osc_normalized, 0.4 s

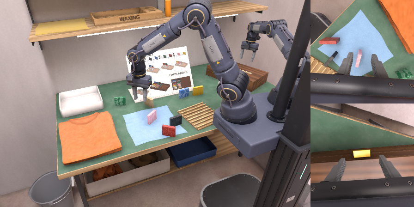R 644 -395 940, -4 9 -99, -94 -35 0, 75. L 301 541 1032, 0 1 -100, 71 71 1, 40. Base. Camera -613 795 1614, 79 -28 -55, -36 -93 -4

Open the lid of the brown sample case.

[0.002, 0.006, -0.112, -0.105, -0.049, -0.007, -0.36, -0.001, 0.000, 0.002, 0.000, 0.000, 0.000, 0.27, 0.000, 0.000, 0.000]
